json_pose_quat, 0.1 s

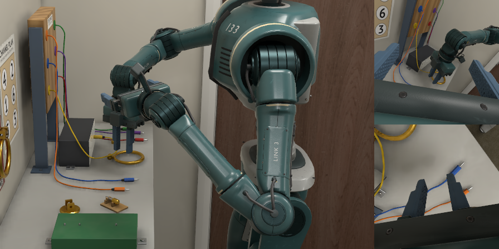R 388 -149 90, 1 1 -100, -85 52 0, 32. L 364 84 329, 42 -90 -7, -89 -43 17, 110. Base. Camera 307 1507 763, -6 -94 -34, -100 5 4
{"right": {"position": [0.388, -0.149, 0.090], "rotation": [0.009, -0.489, 0.872, 0.003], "gripper": 0.032}, "left": {"position": [0.364, 0.084, 0.329], "rotation": [0.414, 0.649, -0.337, 0.542], "gripper": 0.110}, "base": [0.000, 0.000, 0.000]}

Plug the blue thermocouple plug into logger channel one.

{"right": {"position": [0.377, -0.124, 0.076], "rotation": [0.007, -0.305, 0.952, 0.005]}, "base": [0.000, 0.000, 0.001]}
